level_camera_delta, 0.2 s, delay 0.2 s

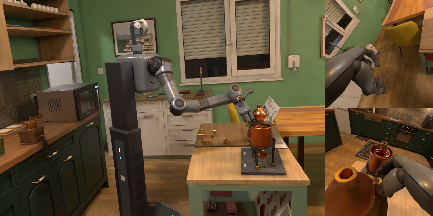R 476 457 1655, 41 91 -9, -21 0 -98, 17, tips 17 31 123, 25 66 124, 6 64 124, -13 41 57. L -42 296 2619, 0 100 0, -81 0 -59, 17, tips 17 -23 108, 26 -69 109, 6 -44 75, -13 -40 67. Base. Camera 1464, -2 20 98, 100 8 0

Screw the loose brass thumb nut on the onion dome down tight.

R500502498501496500499t500500500i500500500m500501500r500501500 L500500500500500500500t500501500i500500500m500500500r500500499 B500500500
